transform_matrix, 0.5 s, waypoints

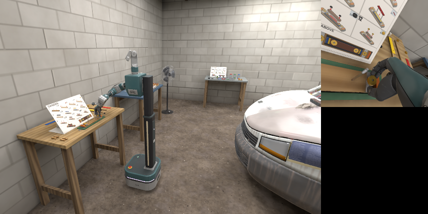R 451 160 48, -1 0 -100, 93 -38 -1, 30, tips 15 24 124, 24 69 126, 6 69 125, -10 40 66, -22 39 60. Base. Camera -758 1650 768, 29 -90 -33, -95 -31 0
matrix: 0.376 0.927 -0.010 0.451 0.927 -0.376 0.000 0.160 -0.004 -0.010 -1.000 0.048; gripper: 0.030; thumb: 0.015 0.024 0.124; index: 0.024 0.069 0.126; middle: 0.006 0.069 0.125; ring: -0.010 0.040 0.066; little: -0.022 0.039 0.060
base: 0.000 0.000 0.000

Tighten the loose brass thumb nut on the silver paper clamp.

matrix: -0.671 0.741 -0.013 0.452 0.741 0.671 0.006 0.158 0.013 -0.005 -1.000 0.048; thumb: 0.015 0.024 0.125; index: 0.024 0.070 0.126; little: -0.021 0.039 0.059
